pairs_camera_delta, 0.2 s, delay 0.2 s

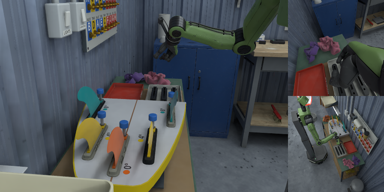R 66 -173 1216, -62 63 46, 57 -4 82, 12, tips 18 28 107, 18 66 108, 6 43 74, -10 40 66. Base. Camera 485, 1 -93 -36

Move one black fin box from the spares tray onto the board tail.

position x=-2 y=+0 z=-1 rotation rx=-0.2 ry=+0.0 rz=+0.0 grip=+1 thumb thumb_x=+0 thumb_y=+0 thumb_z=+0 index index_x=+0 index_y=+0 index_z=+0 middle middle_x=+0 middle_y=+0 middle_z=+0 ring ring_x=+0 ring_y=+0 ring_z=+0 | base forward=+0 left=+0 turn_left=-2.7
